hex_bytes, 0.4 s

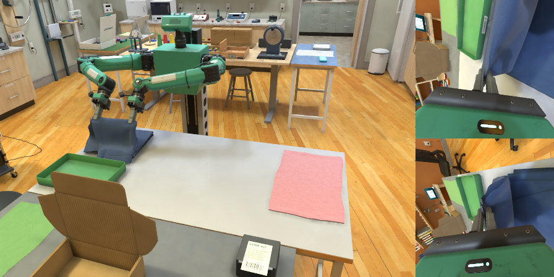R -610 693 1552, -20 68 -70, 19 73 66, 8. L -414 693 1494, -20 68 -70, 19 73 66, 7. Base. Camera 854, -2 47 88, 100 3 0

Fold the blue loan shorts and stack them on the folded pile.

8088927DF81E8037FCF347FC8827ED81E8047FCF14800800800
